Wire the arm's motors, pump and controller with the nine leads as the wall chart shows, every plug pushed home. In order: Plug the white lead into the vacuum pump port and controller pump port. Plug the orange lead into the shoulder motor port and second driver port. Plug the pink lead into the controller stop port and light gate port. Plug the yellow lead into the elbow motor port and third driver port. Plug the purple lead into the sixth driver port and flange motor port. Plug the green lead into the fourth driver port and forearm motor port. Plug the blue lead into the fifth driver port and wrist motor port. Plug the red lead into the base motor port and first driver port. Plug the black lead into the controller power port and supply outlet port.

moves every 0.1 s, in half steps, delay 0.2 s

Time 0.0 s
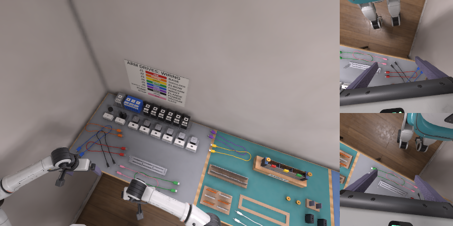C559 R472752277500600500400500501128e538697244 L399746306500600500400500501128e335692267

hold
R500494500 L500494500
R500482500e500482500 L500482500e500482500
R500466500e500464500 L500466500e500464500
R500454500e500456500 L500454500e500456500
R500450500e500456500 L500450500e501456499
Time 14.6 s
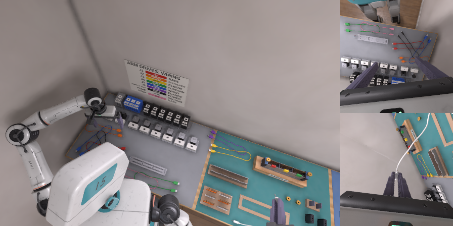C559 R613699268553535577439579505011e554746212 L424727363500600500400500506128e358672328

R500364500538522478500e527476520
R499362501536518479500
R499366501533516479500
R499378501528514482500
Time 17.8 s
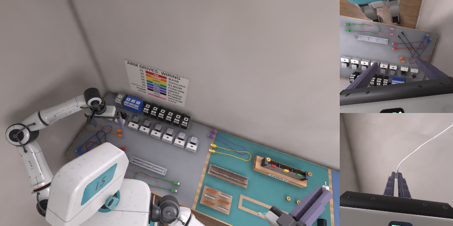C559 R613640268575479562472575560011e566729220 L424727363500600500400500506128e358672328

hold
hold
hold
R483500515500496500500 L511508500504490496460
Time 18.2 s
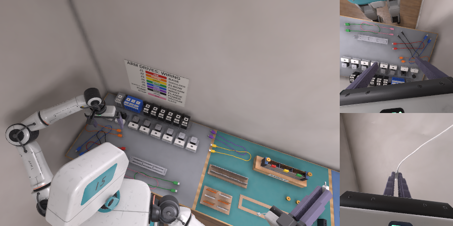C559 R613640268575479562472575560011e566729220 L424727363500600500400500506128e358672328

R464500532501490499500 L523518499508478491460
R441498554503482497500 L537530499514464485460
R423498573506474497500 L550538500516452480500
R414498579506468497500 L555540500518446475500
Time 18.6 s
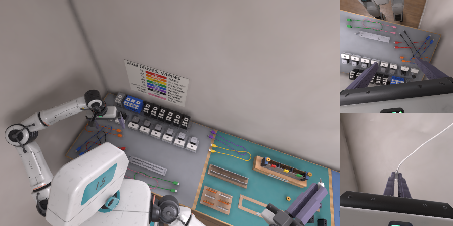C559 R607640273572478566469575559011e567729222 L427730363504600505400504495128e357672327

R412498582506464497500 L557540498516446471460e493488485
R410498580506460497500 L557542498515448467460
R410498580503458497500 L557540498513450466465
R407498580503456497500 L554538499510452466500
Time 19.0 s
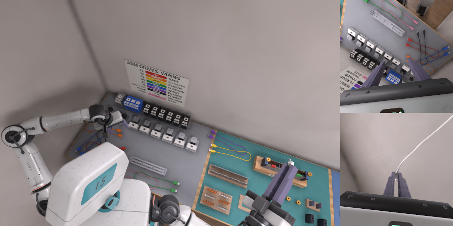C559 R586640292550473582455573552011e570730227 L441740362520595524416529454048e356670325

R406500579503454497500 L551536499508454466500
R407500577504454498500 L548532499505458466500
R406498576503454497500e512500528 L544530497503462467500
R406498576503452497500e512496531 L541530497499464466500e532486498
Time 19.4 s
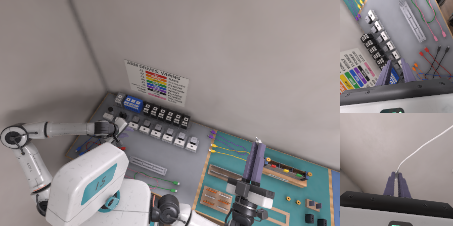C559 R566639310520470593441573536011e573731233 L452748362532587539446550432032e360667324

R407500575501452499500 L542530496493466463500
R407500572499452499500 L544530495488468464500
R406500570497454497500 L545532493483466462500
R407502572497456497500 L547534495481466459500
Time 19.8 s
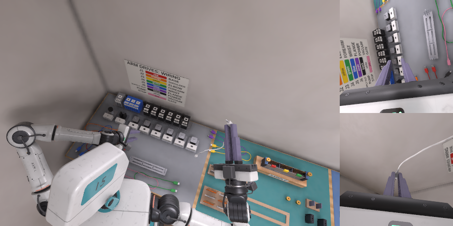C559 R545639327485470594433573513011e575728239 L462755361542579545479556420032e367666325

R409502570497456497500 L548534493479466458500
R409502570497458497500 L549536494476464455500
R410502569496460499500 L552536494475464454500
R410502569494464497500 L552536494473466453500
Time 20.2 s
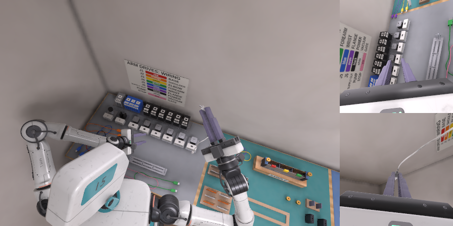C559 R527639341458472586434575492011e578720251 L471762359552573545513546412032e370680336

R414502567494466497500 L551536493472468454500e503618544
R420502562496472499500 L547534495472472457500e501610531
R431502556497478497500 L544530495475478462500e503600520
R450502538497484497500e491476550 L534524493484486476500e512570511
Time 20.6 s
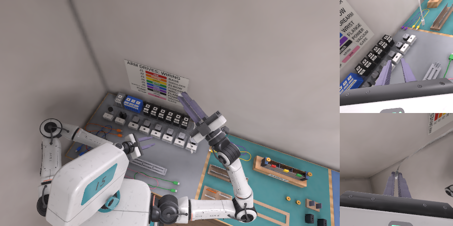C559 R508640356435477573440575471011e579711268 L482770358564563545546516413032e371704346

R470500523499490499500 L524520495
R489498509 L515510495500500497500
hold
hold
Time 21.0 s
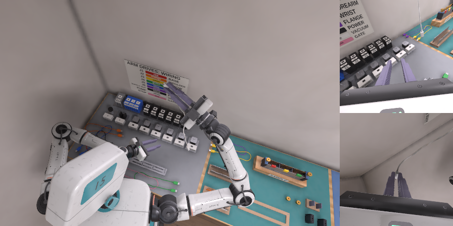C559 R498640364427479566445575463011e577708276 L489775357568558545555500416032e374715348

hold
hold
hold
hold
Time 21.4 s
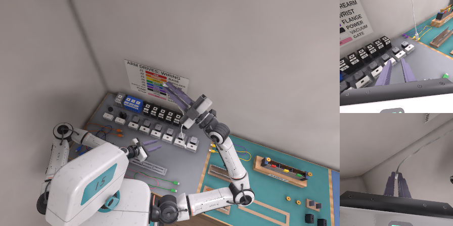C559 R498640364428479566445575464011e577708276 L489775357569557545555500416032e374715348

hold
hold
hold
hold
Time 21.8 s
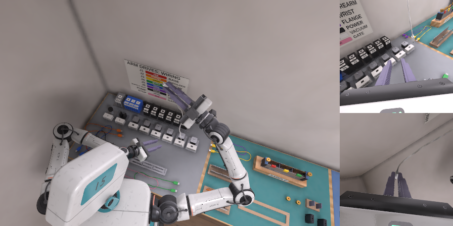C559 R498640364428479566445575464011e577708276 L489775357569557545555500416032e374715347

hold
hold
hold
hold
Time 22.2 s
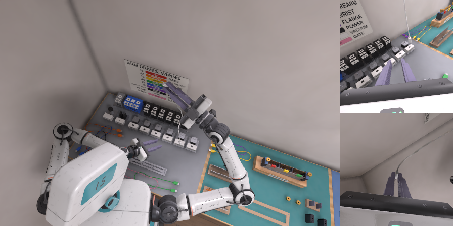C559 R498640364428479566445575464011e577708276 L489775357569557545555500416032e374715347

hold
hold
hold
hold
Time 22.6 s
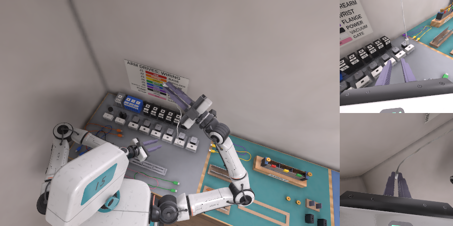C559 R498640364428479566445575464011e577708276 L489775357569557545555500416032e374715347

hold
hold
hold
hold
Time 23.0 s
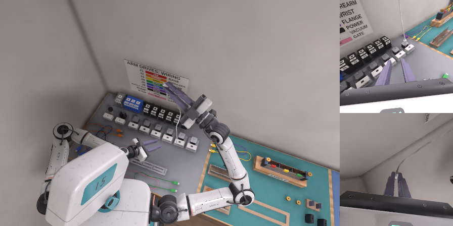C559 R498640364428479566445575464011e577708276 L489775357569557545555500416032e374715347

hold
hold
hold
hold
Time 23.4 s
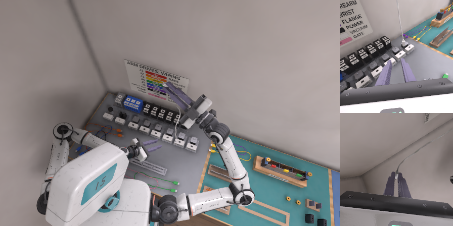C559 R498640364428479566445575464011e577708276 L489775357569557545555500416032e374715347

hold
hold
hold
hold
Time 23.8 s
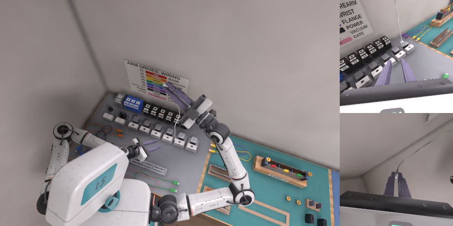C559 R498640364428479566445575464011e577708276 L489775357569557545555500416032e374715347

hold
hold
hold
hold
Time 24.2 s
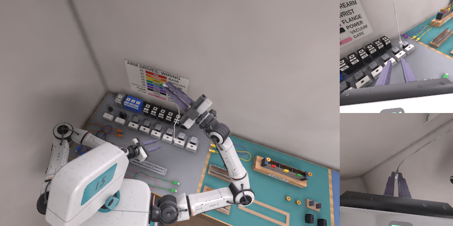C559 R498640364428479566445575464011e577708276 L489775357569557545555500416032e374715347

hold
hold
hold
hold
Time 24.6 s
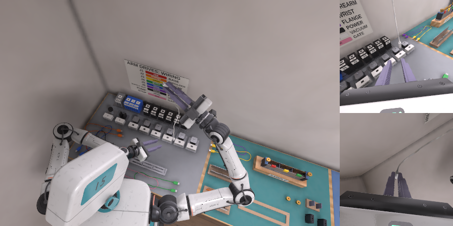C559 R498640364428479566445575464011e577708276 L489775357569557545555500416032e374715347

hold
hold
hold
hold
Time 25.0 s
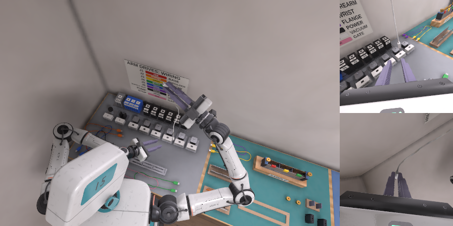C559 R498640364428479566445575464011e577708276 L489775357569557545555500416032e374715347

hold
hold
hold
hold
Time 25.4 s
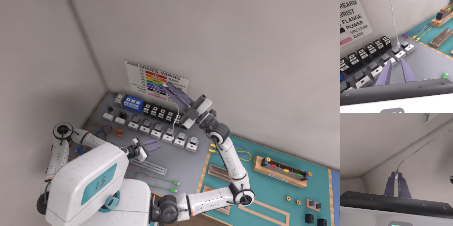C559 R498640364428479566445575464011e577708276 L489775357569557545555500416032e374715347

hold
hold
hold
hold
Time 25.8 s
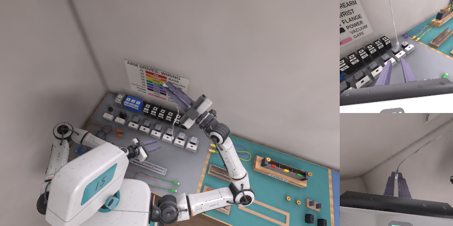C559 R498640364428479566445575464011e577708276 L489775357569557545555500416032e374715347

hold
hold
hold
hold
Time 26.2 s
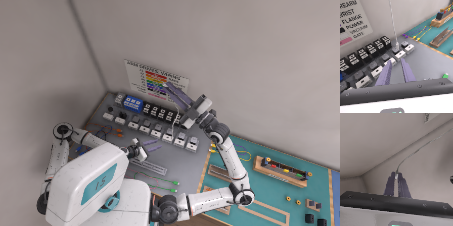C559 R498640364428479566445575464011e577708276 L489775357569557545555500416032e374715347

hold
hold
L519502509
L540504519
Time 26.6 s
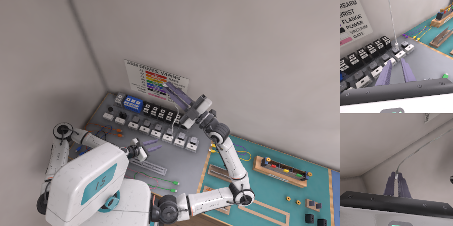C559 R498640364428479566445575464011e577708276 L489775357569557545555500416032e374715347

L549506521
L546504521e544498500
L543504521
L543504521
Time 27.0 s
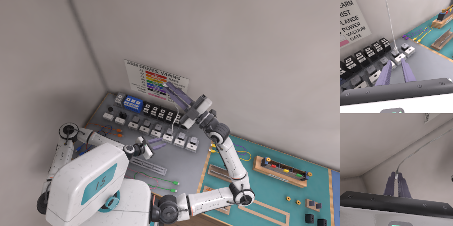C559 R498640364428479566445575463011e577708276 L500776362569557545555500416032e382716348

L542502523
L537500522
L526500516
L514500511
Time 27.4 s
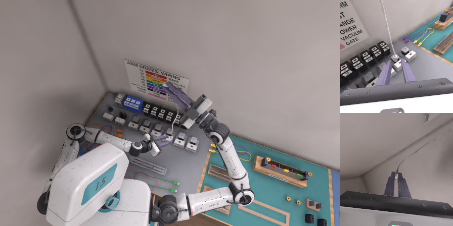C559 R498640364428479566445575464011e577708276 L509777366569558545555500416032e390716347

L506498506
hold
hold
L500500500500500500468
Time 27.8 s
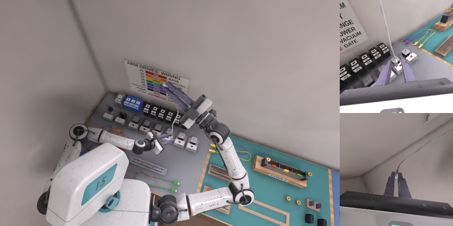C559 R498640364428479566445575464011e577708276 L510776367569557545555500416032e392717347

Le500492500
hold
hold
hold
hold
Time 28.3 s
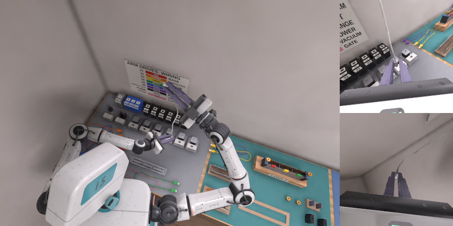C559 R498640364428479566445575464011e577708276 L510776367569557545555500416011e392716347

hold
hold
R493510510495506490500 L482502510500496500500
R488522524491512478500 L460504522499492501500
R481538540485516464500 L433506536496486504500e453490503
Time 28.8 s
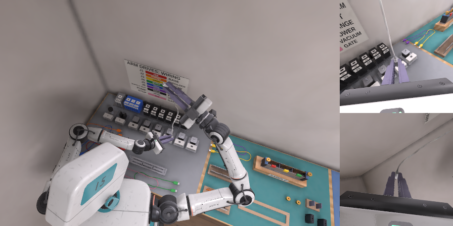C559 R498641364428480566446576463011e577707277 L510776368568557545555500416011e391716347

R482554551477522451500 L413506545494480506500e446484501
R485564557474524446500 L402508551493474504500e441486499
R485568557474522443500e456426552 L399510551493470504500e445492494
R484566554473518441500 L401508552494468506500e449492496
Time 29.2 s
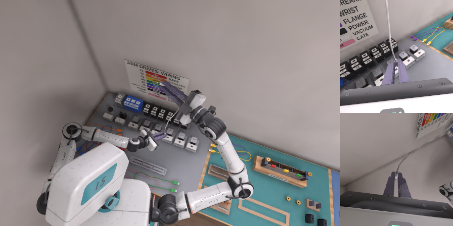C559 R495650373436511576465584459011e572696286 L494778376561561551565499424011e379714348

R486562553472516443500 L401508549494468506500e453492494
R487562551469514443500 L401510549496466504500e459498494
R486560550469510443500 L399508551496464504500e460498493
R487564548467508444500 L399510551496462504500e463500492
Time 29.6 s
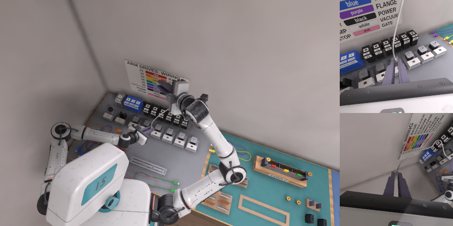C559 R492665385459551576496582443011e558679299 L472779387545565561581498441011e368713347

R489566547469504446500 L399506551499462504500e469500492
R484560546485488452500 L405506548500464503500e469500492
R480558547503468459500 L409506543501466501500e479502493
R480556547516456466500 L416504542503468503500
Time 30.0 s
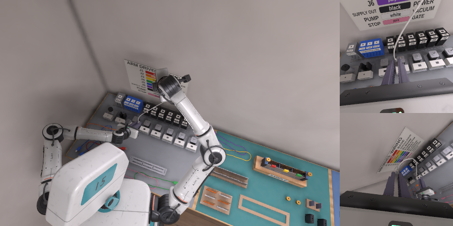C559 R488680397491579560529560426011e537669311 L447781400523567570595499469011e361713345

R479554546523450470500 L419504539503470503500
R477554547526448470500 L419506539501470501500
R476558546526448467500 L419506539504470501500e483506495
R477562544527452465500 L418504540504472501500e486504495
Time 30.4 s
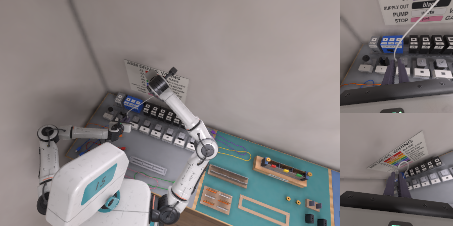C559 R484692408487572568567557452011e541677315 L429783409505566575600501492011e356714343

R479566546529454464500 L419504539504474501500e480502492
R479570546530454462500 L420506537506476500500e480508492
R479574546530456462500 L420508537507476501500e486512495
R477584544531460461500 L422516536507478501500e486516495
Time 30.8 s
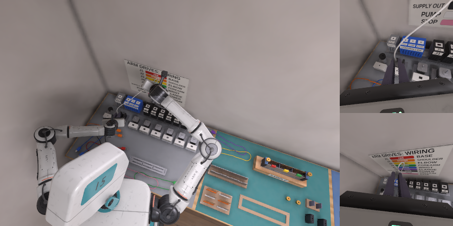C559 R479705417481563576590543487011e545686318 L413784417491564576599501510011e351715342

R479594543533462460500 L426526535506480500500e490516496
R481594534530466465500 L441538527506482500500
R487588526523474473500e505540513 L458544518504486501500
R493564516512486484500 L479542508
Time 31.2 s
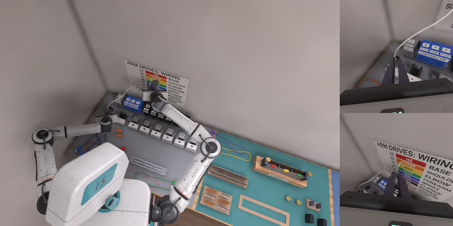C559 R474727427473549583596509526011e548697321 L395790425477560577596500528011e349719341

R496540507504496496500 L494534503
R499520501 L501520499
hold
hold
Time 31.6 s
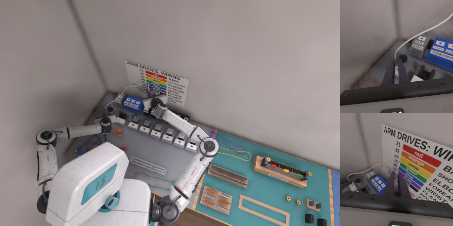C559 R473737430472546584595500532011e548702323 L393797426475559577595501531011e351724342

hold
hold
hold
L499500501
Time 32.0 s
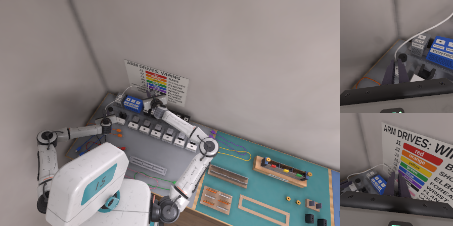C559 R473737429472547584595501532011e548702323 L393797426475559576595501531011e351724342

L497504500501498499500
L494508497
L494510497
L496510499
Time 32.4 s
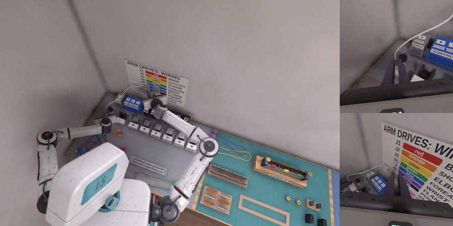C559 R473737429472547584595501532011e548702323 L392797426475559577595500532011e351724341

L500510500
L500512500
L500512500
L500512500
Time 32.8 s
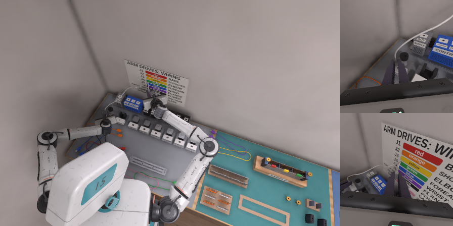C559 R473737429472547584595501532011e548702323 L392800426475559577595500532011e351726341

L500510500
L500510500
L500514500
L500518500
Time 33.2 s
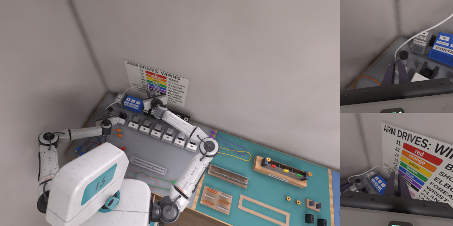C559 R473737429472547584595501532011e548702323 L392802426475559577595500531011e351727341

L500520500
L500518500
L499522501
L499526501
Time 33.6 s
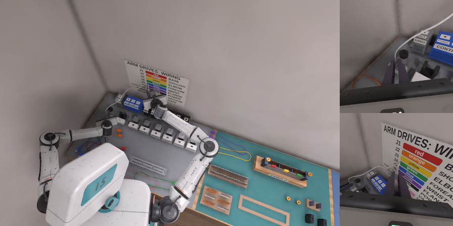C559 R473736429472546584595501532011e548702323 L392803426474558577595500532011e352728341

L499530501
L499530501
L499532501
L499536501496502499500
